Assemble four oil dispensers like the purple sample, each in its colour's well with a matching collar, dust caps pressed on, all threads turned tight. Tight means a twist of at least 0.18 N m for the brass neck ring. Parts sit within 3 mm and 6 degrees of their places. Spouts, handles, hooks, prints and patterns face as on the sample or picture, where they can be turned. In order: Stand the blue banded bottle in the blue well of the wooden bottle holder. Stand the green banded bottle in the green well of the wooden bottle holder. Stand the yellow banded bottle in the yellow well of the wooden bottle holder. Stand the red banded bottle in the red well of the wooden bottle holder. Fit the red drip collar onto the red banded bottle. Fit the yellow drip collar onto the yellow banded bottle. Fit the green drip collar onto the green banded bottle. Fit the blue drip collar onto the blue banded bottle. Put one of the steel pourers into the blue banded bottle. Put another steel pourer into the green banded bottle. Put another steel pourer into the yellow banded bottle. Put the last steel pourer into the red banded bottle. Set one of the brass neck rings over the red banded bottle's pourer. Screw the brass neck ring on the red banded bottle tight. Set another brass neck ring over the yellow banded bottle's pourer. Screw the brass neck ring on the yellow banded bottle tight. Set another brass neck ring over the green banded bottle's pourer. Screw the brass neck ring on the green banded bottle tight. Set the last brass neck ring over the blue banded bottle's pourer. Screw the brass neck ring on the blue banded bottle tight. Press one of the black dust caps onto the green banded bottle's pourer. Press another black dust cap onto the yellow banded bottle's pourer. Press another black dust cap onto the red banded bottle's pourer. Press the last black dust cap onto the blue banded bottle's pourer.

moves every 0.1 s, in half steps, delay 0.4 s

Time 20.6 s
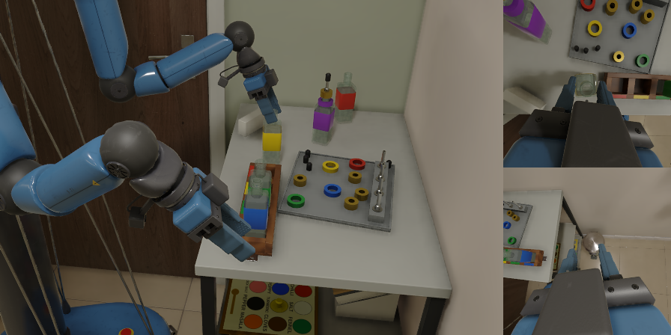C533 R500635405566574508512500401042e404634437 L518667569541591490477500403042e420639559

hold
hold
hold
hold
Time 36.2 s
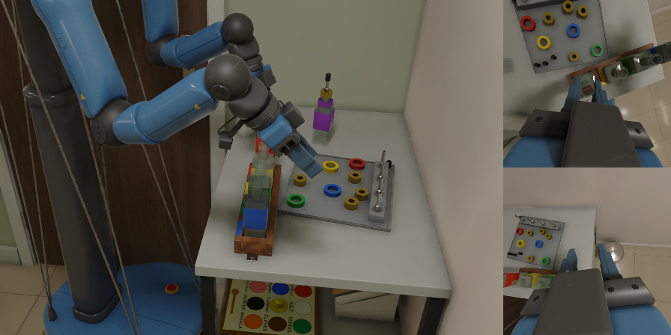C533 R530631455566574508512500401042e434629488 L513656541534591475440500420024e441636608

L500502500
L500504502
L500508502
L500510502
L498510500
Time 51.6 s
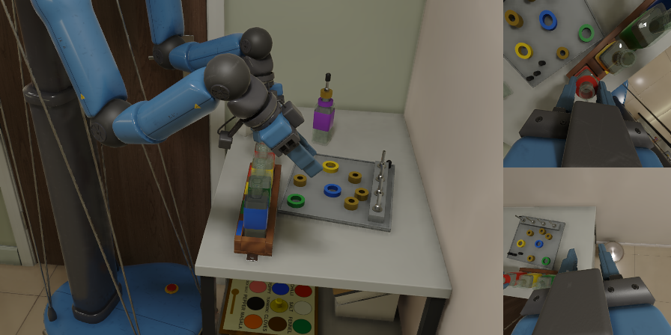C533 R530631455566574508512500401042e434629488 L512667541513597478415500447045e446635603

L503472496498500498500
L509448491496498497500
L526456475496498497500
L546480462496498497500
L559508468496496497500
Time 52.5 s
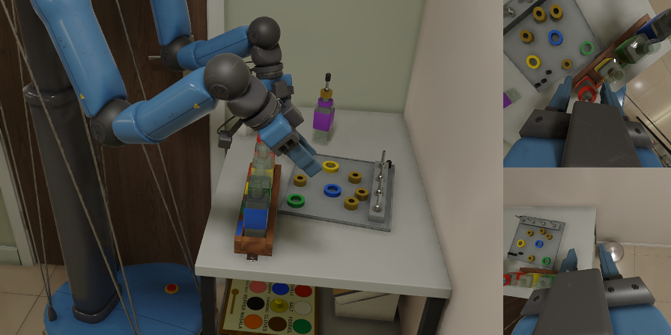C533 R530631455566574508512500401042e434629488 L519659535516596475416500446055e453634598

L569552554493496495500
L567554556495496495500
L565554554495496495500
L563556551495496493500
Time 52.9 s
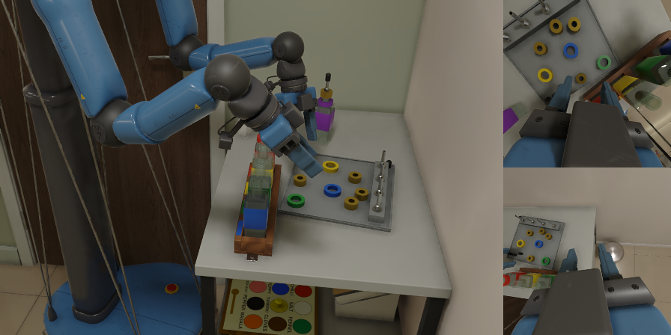C533 R530631455566574508512500401042e434629488 L536669538519594472418500443055e458633596

L556556548495496493500
L537550536
L521538521498498498500
L509520509
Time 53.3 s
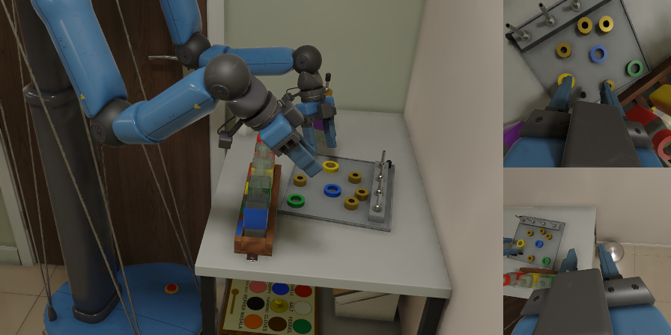C533 R530631455566574508512500401042e434629488 L551681550523592468419499441055e463632598

L502506502
hold
hold
L498514500
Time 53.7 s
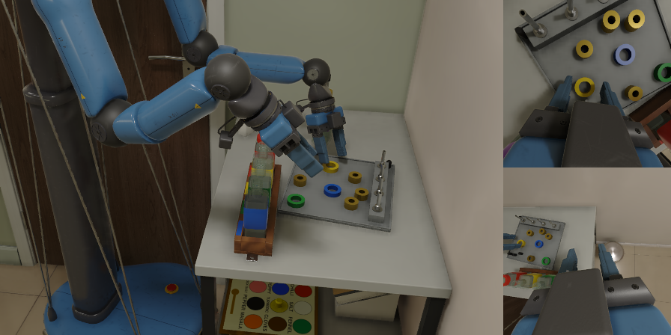C533 R530631455566574508512500401042e434629488 L558691557525591466420500440055e467631600

L498530500
L500528500
L500518500
L500508500
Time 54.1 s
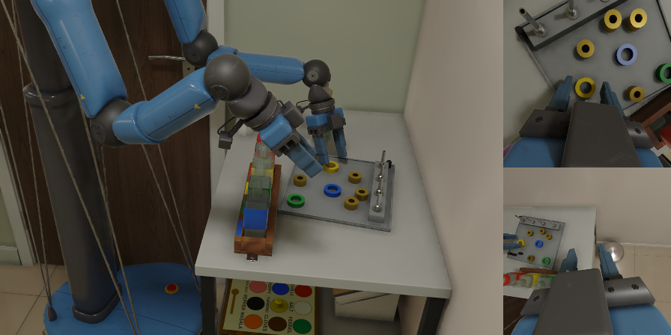C533 R530631455566574508512500401042e434629488 L558692557526591466420500440055e467631600

hold
hold
L500500502500500500476
hold
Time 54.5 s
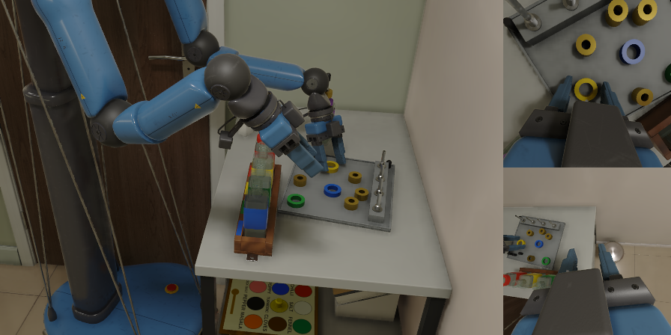C533 R530631455566574508512500401042e434629488 L558697557526591466420500440055e468631600

L500500500
hold
hold
hold
hold
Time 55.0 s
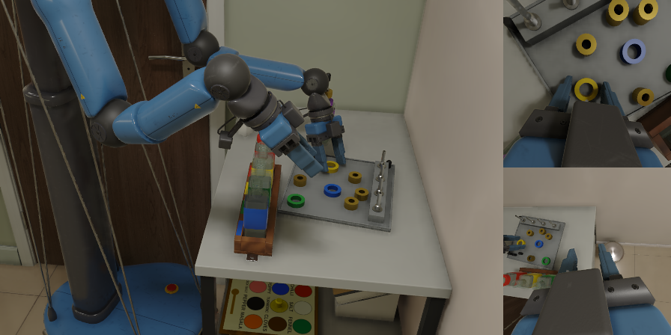C533 R530631455566574508512500401042e434629488 L558698557526591466420500440055e468631600

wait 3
L494470497
L487440490
L471428478
L452426465
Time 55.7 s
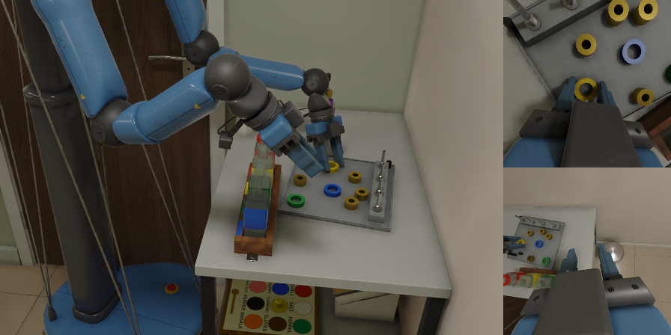C533 R530631455566574508512500401042e434629488 L558698557526591466420500440042e468631600

L442428455
L438432453500498500500
L434438450
L433442448
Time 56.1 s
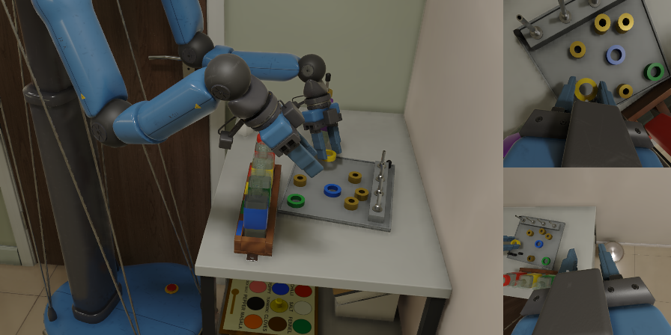C533 R530631455566574508512500401042e434629488 L554685553526591466420500439042e464632600

L433444446
L431444446
L429448446500498502500
L429452446
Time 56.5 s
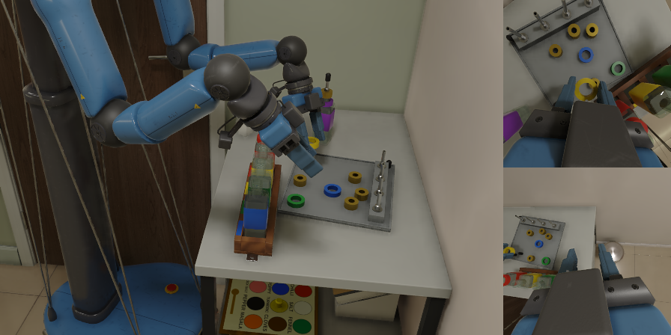C533 R530631455566574508512500401042e434629488 L539670543527591467421501439042e456634600

L429460446
L435474448
L453496463
L473516478
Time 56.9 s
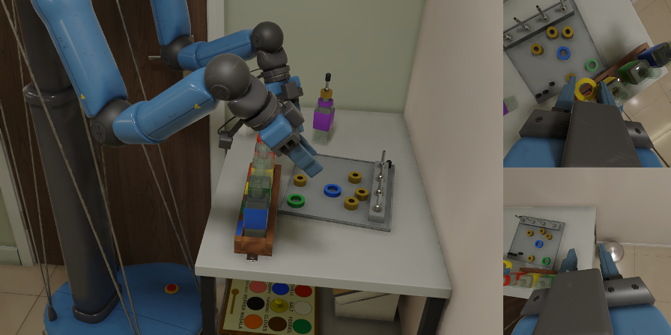C533 R530631455566574508512500401042e434629488 L524658531527591468422501438042e452634599

L487516490
hold
hold
hold
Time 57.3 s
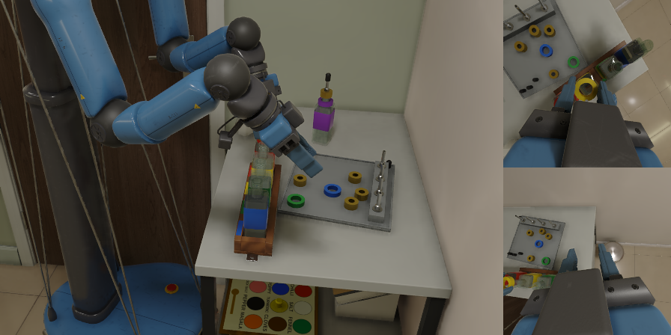C533 R530631455566574508512500401042e434629488 L512654521527591468422501438042e450634596

L500502500
L500504500
L500506502
L500508502
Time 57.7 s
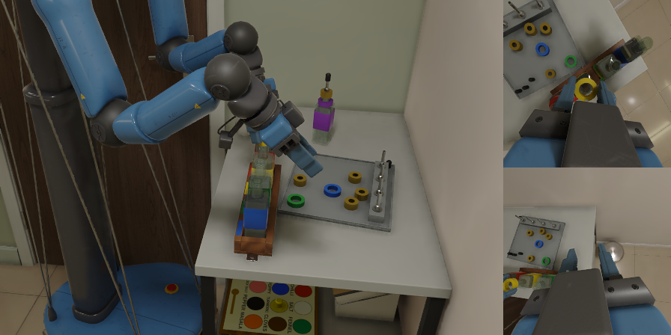C533 R530631455566574508512500401042e434629488 L511656520526591467422500438042e450634597

L500510500
L500510500
hold
hold
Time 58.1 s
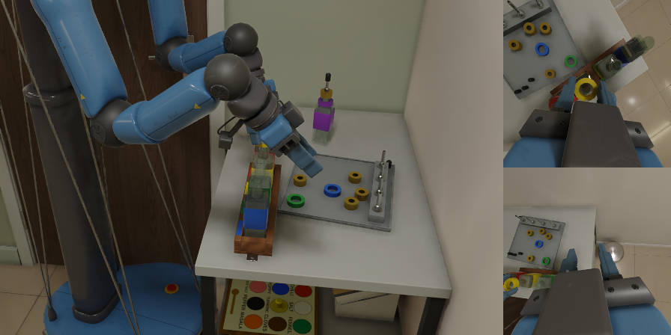C533 R530631455566574508512500401042e434629488 L511657520526591467422500438042e449635597

hold
L498514500
L498530500
L500532502
L500526502
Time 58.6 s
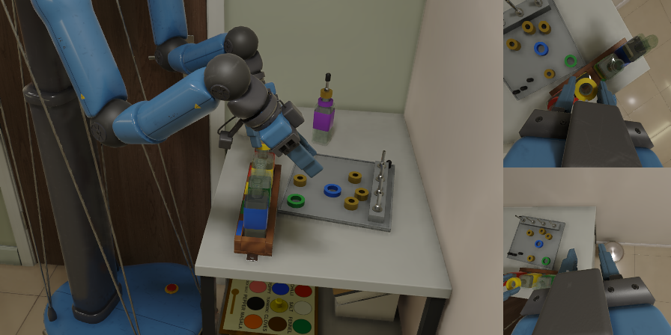C533 R530631455566574508512500401042e434629488 L511659520526591467422500438042e449635598

L500518500
L500510500498500500513
L500504500
hold
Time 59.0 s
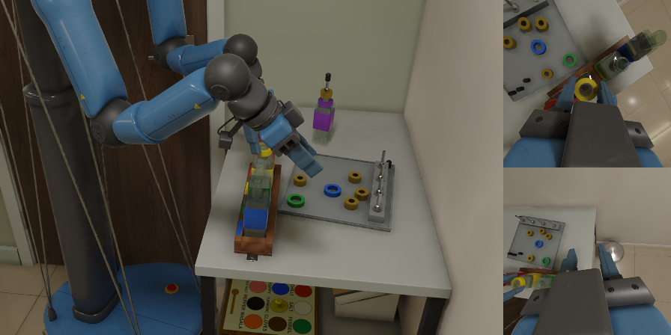C533 R530631455566574508512500401042e434629488 L511664520526591467422500438042e448635599

hold
hold
hold
hold
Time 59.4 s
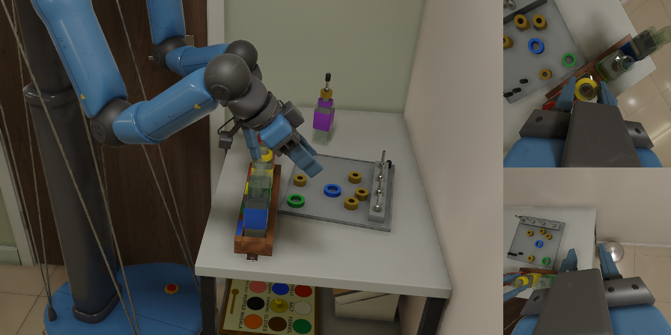C533 R530631455566574508512500401042e434629488 L511667520526590466422500438042e447635600

hold
L502472498500510500500
L505446497502524500500
L513438496502532500500
L523438497500536500500
L529438496500538500500
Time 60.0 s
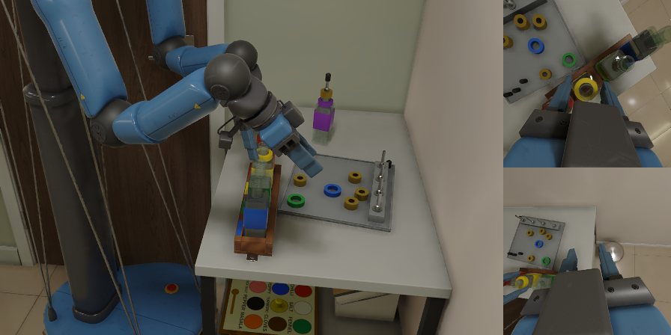C533 R530631455566574508512500401042e434629488 L511666521526591466421500439055e447635600

L533440495500538500500
L537442495500538500500
L539448495500536500500
L541468496500534500500
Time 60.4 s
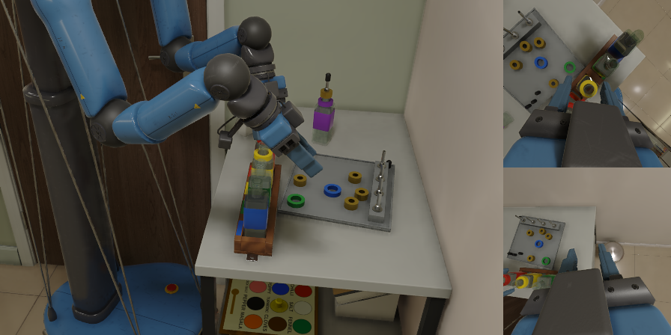C533 R530631455566574508512500401042e434629488 L514652520517591461408500461055e453634595

L541492496500532500500
L535526497500534500500
L525552497500536500500
L514564498500536500500
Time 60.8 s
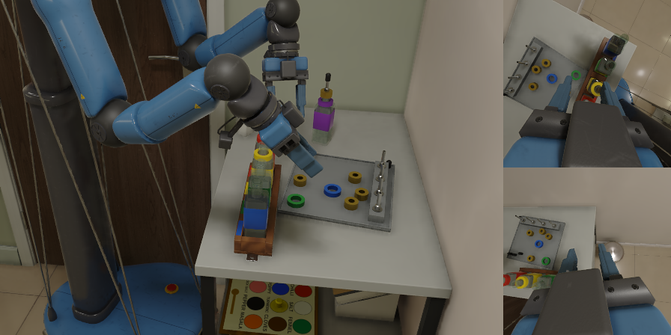C533 R530631455566574508512500401042e434629488 L523640518505591458401500489055e466630587

L508568501500536498500
L504568501500538498500
L502568500500538500500
L502568502500538500500
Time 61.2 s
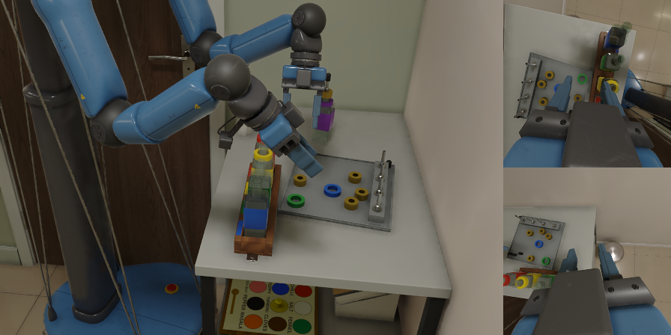C533 R530631455566574508512500401042e434629488 L530648518493591458401500516055e474626584

L502570502500538500500
L500568502500536498500
L499568504500536498500
L497568504500538500500
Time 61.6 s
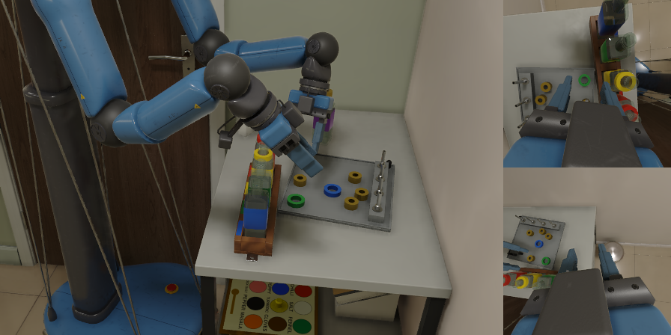C533 R530631455566574508512500401042e434629488 L531663518481591462410499544055e476625584

L497566504500536500500
L500558502500530498500
L500548502500522498500
L500528502
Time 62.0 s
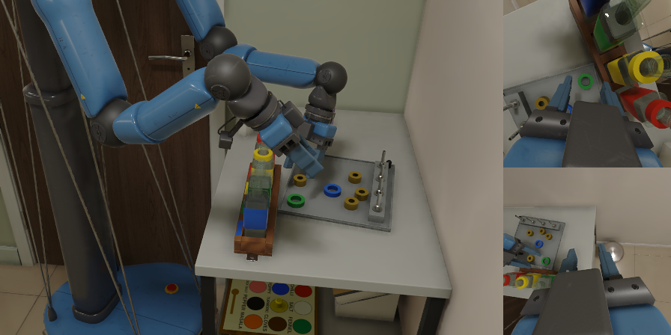C533 R530631455566574508512500401042e434629488 L531679518471591469427500568055e480622581

hold
L500498500
L498498500500500500500
hold
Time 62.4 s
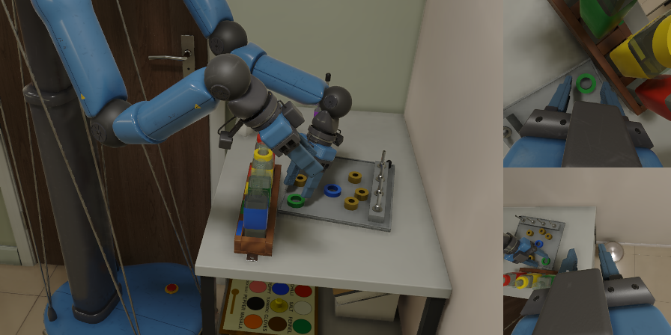C533 R530631455566574508512500401042e434629488 L530691519465591476442500582055e487617577

L500502500
L500514500
L500528500
L500528500
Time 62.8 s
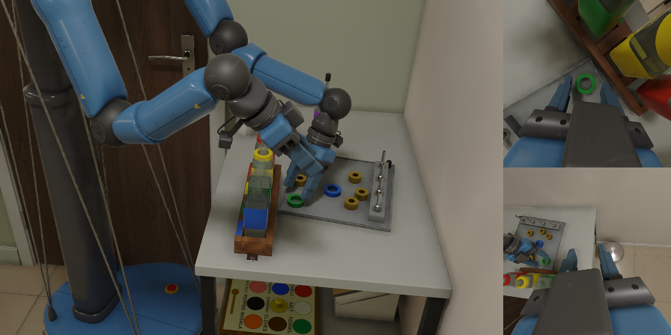C533 R530631455566574508512500401042e434629488 L530692519465591476442500582055e487617576

L500518500
L500508500
hold
hold
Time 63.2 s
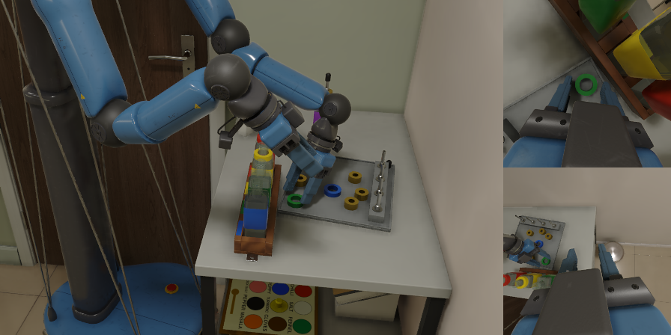C533 R530631455566574508512500401042e434629488 L530696519465591476442500582055e488616576

L500498502500500500476
hold
L500500500
hold
hold
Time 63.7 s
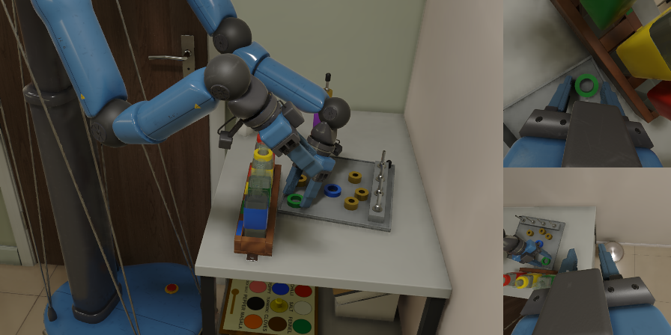C533 R530631455566574508512500401042e434629488 L530697519465591476442500582055e489614575

hold
hold
hold
hold
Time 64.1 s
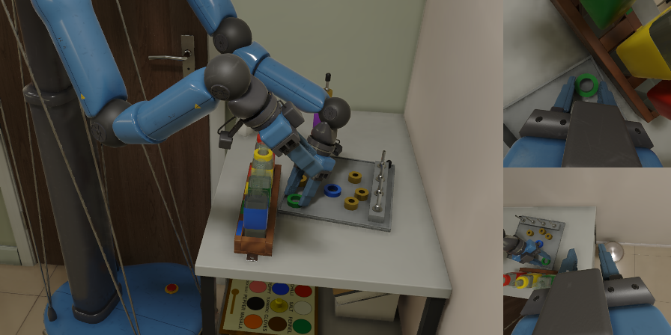C533 R530631455566574508512500401042e434629488 L530697519465591476442500582040e489614575

hold
L500472498498494500500
L500444498498484500500
L498428498500476500500
L495420495500468500500
L491418493500466500500
L487418490500466502500
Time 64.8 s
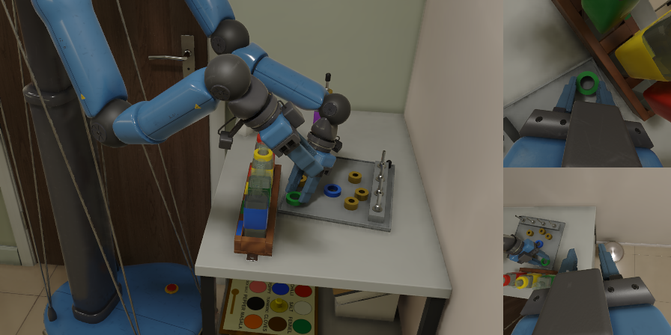C533 R530631455566574508512500401042e434629488 L531693518467591474439500579040e488616576

L484420488500466502500
L478424483500466502500
L469428477500466502500
L459436474500466502500
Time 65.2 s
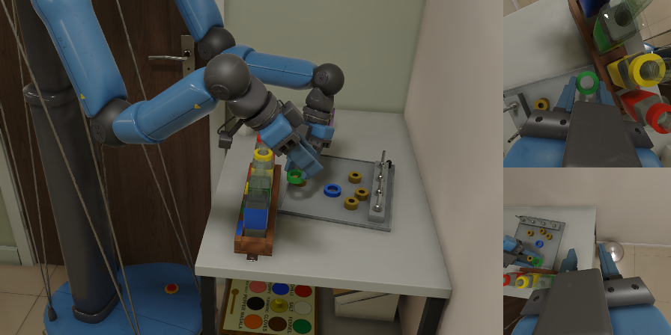C533 R530631455566574508512500401042e434629488 L529676517474591467422501563040e479623582

L450446467500466500500
L443458464500466500500
L441474463500466502500
L444492466500468502500
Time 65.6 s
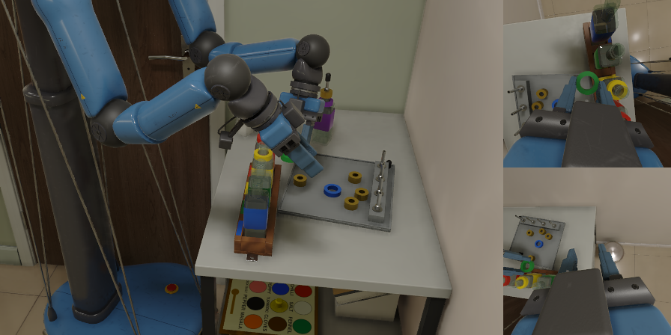C533 R530631455566574508512500401042e434629488 L524659513484591461408501540040e473626583

L461512474500476500500
L482526487500486500500
L494522497
L500508500500498500500
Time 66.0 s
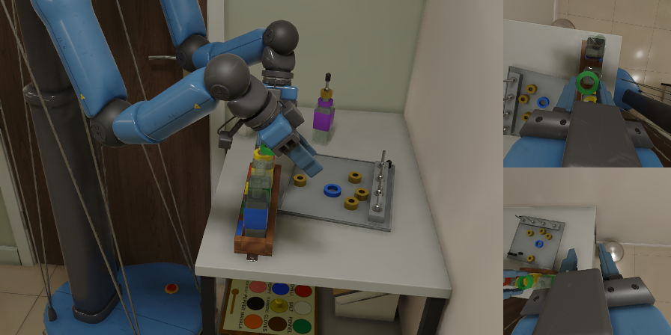C533 R530631455566574508512500401042e434629488 L511652505494591458401500514040e465629583

hold
hold
L499502504
L499504506
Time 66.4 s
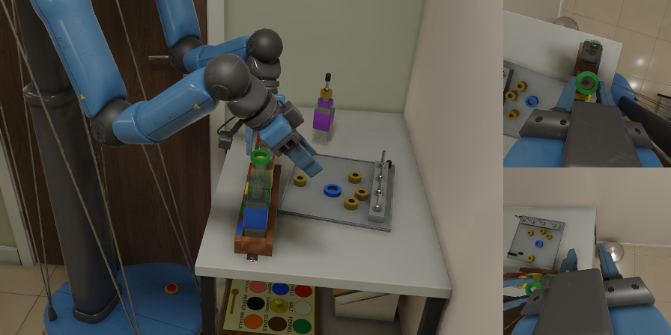C533 R530631455566574508512500401042e434629488 L507656503498591458400500505040e460630585

L499508504
L500510502
L500510502
L500508500
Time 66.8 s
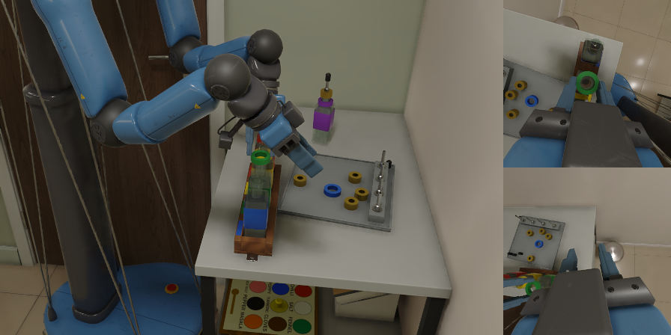C533 R530631455566574508512500401042e434629488 L507656503498591458400500505040e460631585

hold
hold
hold
L500516500
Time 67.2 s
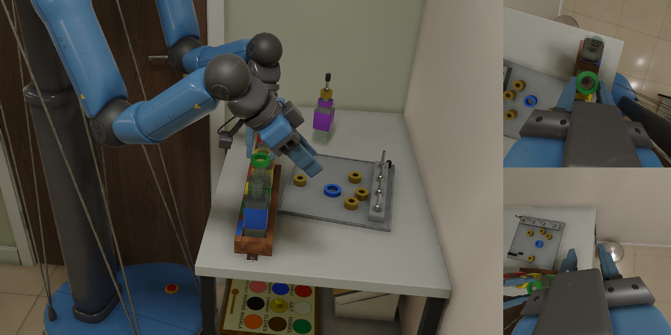C533 R530631455566574508512500401042e434629488 L507658504498591458400500505040e460631586

L500530500
L500532502498500500500
L500526502
L500518500
L498510500500500500515
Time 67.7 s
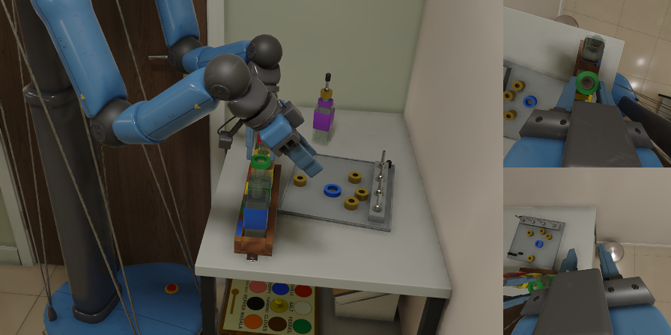C533 R530631455566574508512500401042e434629488 L507660503498591458400500505040e459631586

L498504500
hold
hold
hold
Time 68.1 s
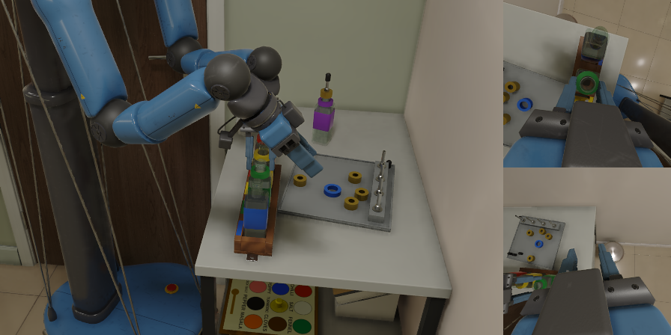C533 R530631455566574508512500401042e434629488 L507666504498590457400500505040e458632588

hold
L504468503
L511440506
L528438514
L547452525
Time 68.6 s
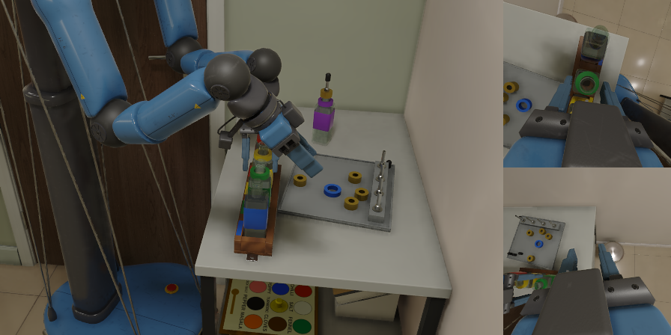C533 R530631455566574508512500401042e434629488 L507667503498590457400500505055e458632588

L570480536
L585508544500498500500
L590528549502488500500
L590540547500478500500
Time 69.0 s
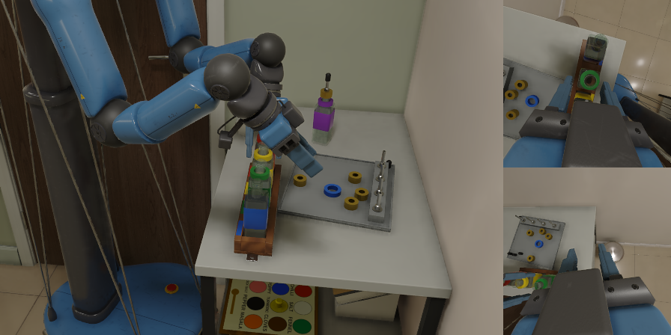C533 R530631455566574508512500401042e434629488 L510657505498590457400500505055e461631586

L585550542500470500500
L579556541500464498500
L573566539500462498500
L566574534500460498500
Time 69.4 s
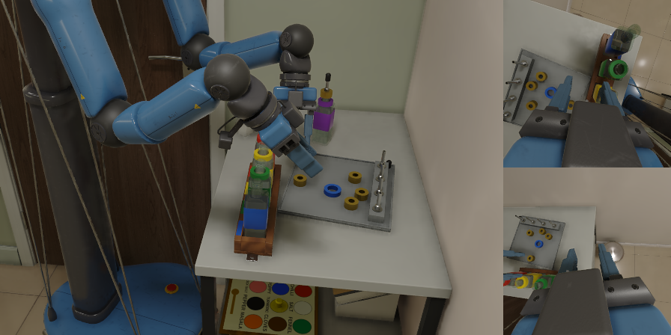C533 R530631455566574508512500401042e434629488 L528657514499591458400500501055e469629586

L555582528500462498500
L541588522500464500500
L524576514500472500500
L509554505500482498500
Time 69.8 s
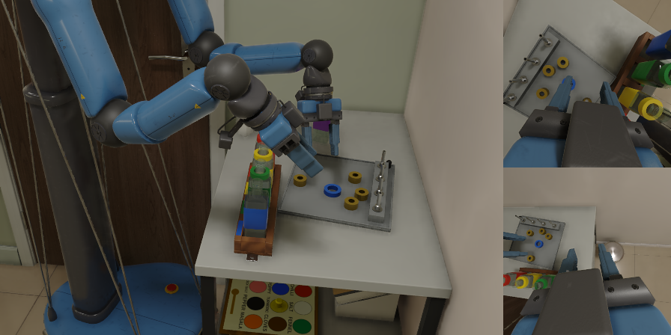C533 R530631455566574508512500401042e434629488 L546670524510591459403500476055e473628589

L500528500
L498508500
hold
hold
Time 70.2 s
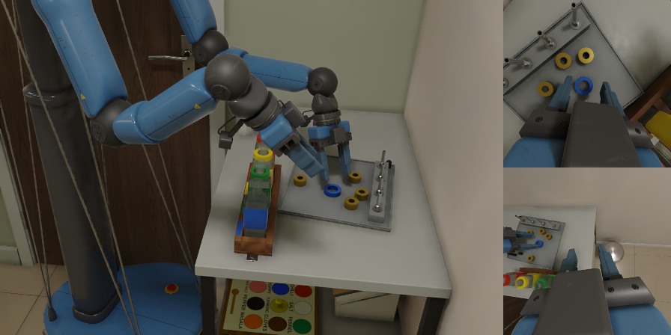C533 R530631455566574508512500401042e434629488 L556688529520591463412499452055e474627589

L500516500500498500500
L500532500
L500528500
L500516500
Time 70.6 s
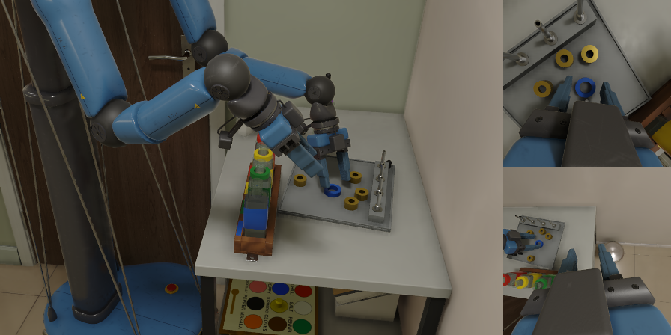C533 R530631455566574508512500401042e434629488 L556691529522590463414500449055e474627589

L498508500
hold
hold
L500500500500500500476
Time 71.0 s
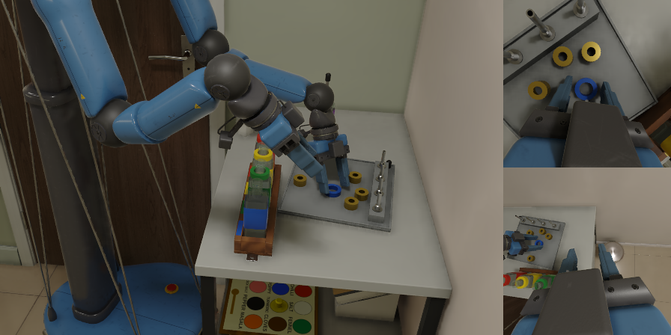C533 R530631455566574508512500401042e434629488 L556696529522591464414500448055e475627589

hold
hold
hold
hold
